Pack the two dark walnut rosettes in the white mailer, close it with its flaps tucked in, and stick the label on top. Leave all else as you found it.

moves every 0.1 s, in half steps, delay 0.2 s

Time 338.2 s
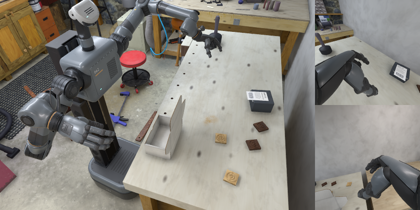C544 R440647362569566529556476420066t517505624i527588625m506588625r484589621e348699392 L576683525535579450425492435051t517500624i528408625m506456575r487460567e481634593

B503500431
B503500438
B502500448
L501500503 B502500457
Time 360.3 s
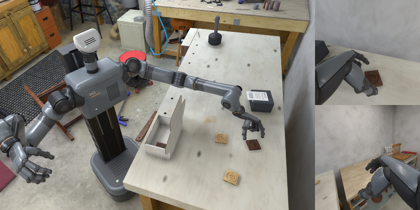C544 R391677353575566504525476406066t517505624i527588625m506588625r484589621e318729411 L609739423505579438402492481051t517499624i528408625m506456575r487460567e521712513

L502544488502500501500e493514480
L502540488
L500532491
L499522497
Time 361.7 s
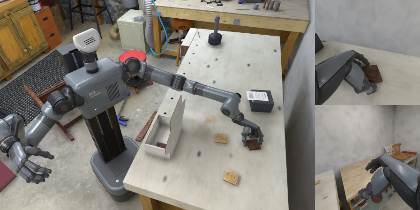C544 R391677354575566504525476406066t517505624i527588625m506588625r484589621e318729411 L609748420506578438402493482039t518492624i527417625m506456575r487460567e520715509

Lt499491500i500508500m500500497r500500497
Lt499489499i499510499
Lm500500497r500500497
Lt499490499i499511499m500500497r500500497
Lt499489499m500500497r500500497
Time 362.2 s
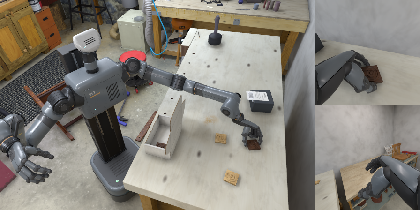C544 R391677353575566504525476406066t517505624i527588625m506588625r484589621e318729411 L609748420506578438402493481035t519489624i527419625m506456571r487460563e520715509

L499512502i499511499m500500497r500500497
L499492502
L493466505499502502500m500500497r500499497
L474436511492510502500
L452420521485516506500
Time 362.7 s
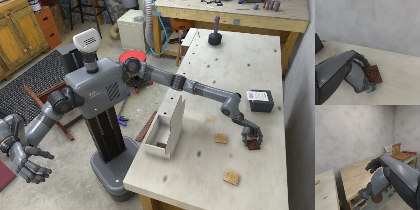C544 R391677353575566504525477406066t517505624i527588625m506588625r484589621e318729411 L609747420505579439402492481034t517488623i527419625m506456568r487460560e520714510

L440416526481518505500t502490500i499512499m500499497r500499498e497516567
L434416528481518505500e494516565
L434418525483518506500
L430418523484516507500t503489499i499510499r500499500
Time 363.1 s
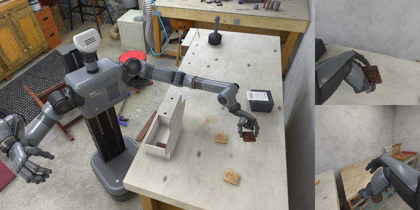C544 R391677353575566504525476406066t517505624i527588625m506588625r484589621e318729411 L598730424496572430401488493035t516489624i527420625m506456565r487458557e520717524

L426418523484514507500
L424420522486514508500
L425422520489512508500e494498531
L423422519490510506500
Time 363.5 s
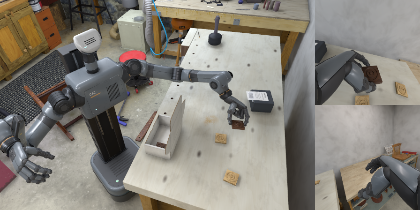C544 R391677353575566504525477406066t517505624i527588625m506588625r484589621e318729411 L582713429485563424402483505035t517489624i527420625m506455563r486457557e519716535

L421426518492510507500
L419426519492508507500
L417428518494506506500
L414428519496506507500e501486510
